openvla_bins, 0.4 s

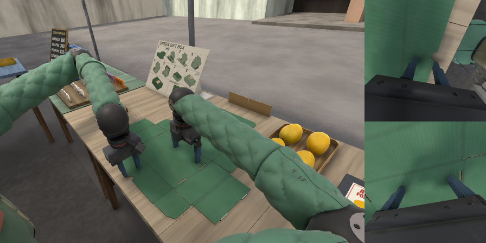R 14 111 757, 6 84 54, 66 37 -66, 109. L -173 162 696, 11 81 57, -74 45 -50, 40. Base. Camera 513, -5 -84 -53

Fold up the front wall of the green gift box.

128 128 128 128 128 128 255 129 115 122 128 128 128 82 128 128 128
